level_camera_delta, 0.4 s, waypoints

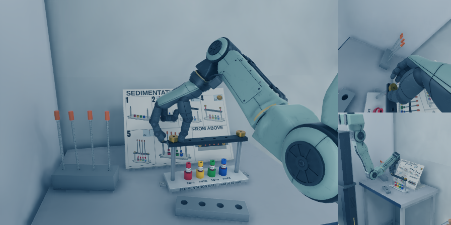R 7 235 582, -3 100 1, -97 -3 23, 36, tips 15 26 149, 31 80 149, 8 81 150, -13 48 79. Base. Camera 394, 0 27 96, 100 -2 0

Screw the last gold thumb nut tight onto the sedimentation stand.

R510499502499495497493t505507500i499501500m500499500r500500500 B500500500
